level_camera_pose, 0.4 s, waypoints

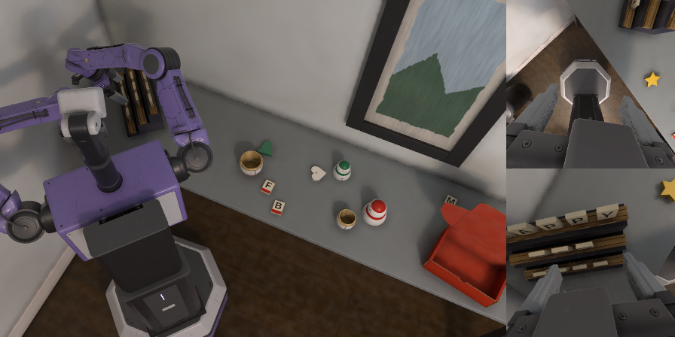R -451 1412 1085, 44 89 13, 29 0 -96, 94. L -492 1302 816, 2 99 13, 96 -6 29, 94. Base. Camera 1595, 2 88 48, 100 -2 0
R387853521544589513529500404094 L377825454502599513596494529094 B500500500

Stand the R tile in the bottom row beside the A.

R387851522544589513529500404094
